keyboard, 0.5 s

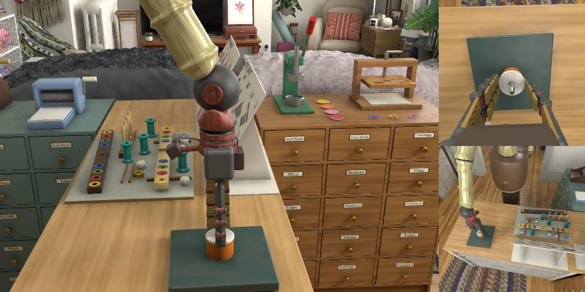R -7 494 823, 1 100 0, 6 0 -100, 54. Base. Camera 574, 0 37 93, 100 1 0

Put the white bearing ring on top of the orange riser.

> z18
